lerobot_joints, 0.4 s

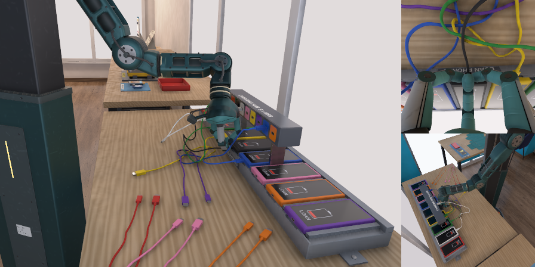R joints 75 26 66 -34 -90 -69, 153 -484 44, 13 -24 -96, 99 -3 14, 17, tips 0 -16 140, 14 8 140, 15 -9 121. Torso joints 780. Base. Camera -693 -624 412, 90 25 -36, 28 -96 4
{"j1.pos": 75.3, "j2.pos": 26.0, "j3.pos": 65.9, "j4.pos": -34.1, "j5.pos": -90.3, "j6.pos": -68.5, "grip.pos": 11, "thumb_x.pos": 0.0, "thumb_y.pos": -16.0, "thumb_z.pos": 139.6, "index_x.pos": 14.5, "index_y.pos": 8.3, "index_z.pos": 140.0, "middle_x.pos": 14.8, "middle_y.pos": -8.6, "middle_z.pos": 120.6, "t1.pos": 779.8, "forward.pos": 0.0, "left.pos": 0.0, "turn_left.pos": 0.0}

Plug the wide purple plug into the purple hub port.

{"j1.pos": 79.6, "j2.pos": 14.5, "j3.pos": 89.9, "j4.pos": -33.0, "j5.pos": -94.6, "j6.pos": -72.8, "grip.pos": 18, "thumb_x.pos": 0.0, "thumb_y.pos": -23.4, "thumb_z.pos": 136.7, "index_x.pos": 20.3, "index_y.pos": 11.4, "index_z.pos": 137.1, "middle_x.pos": -15.8, "middle_y.pos": 9.5, "middle_z.pos": 135.0, "t1.pos": 779.8, "forward.pos": 0.0, "left.pos": 0.0, "turn_left.pos": 0.0}
